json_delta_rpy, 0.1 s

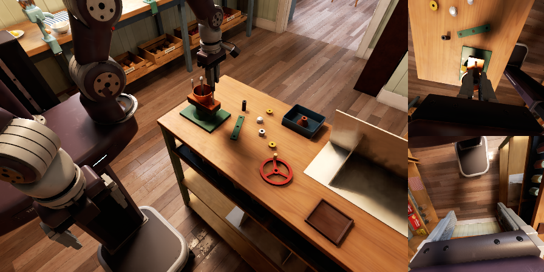R 286 -9 265, 0 0 -100, 0 100 0, 94. L 115 544 211, 0 0 -100, -2 -100 0, 17. Base. Camera 579 22 693, -48 46 -75, 75 66 -7

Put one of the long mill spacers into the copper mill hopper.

{"left": {"position": {"x": 0.0, "y": -0.1, "z": -1.8}, "grip": 0.00}}
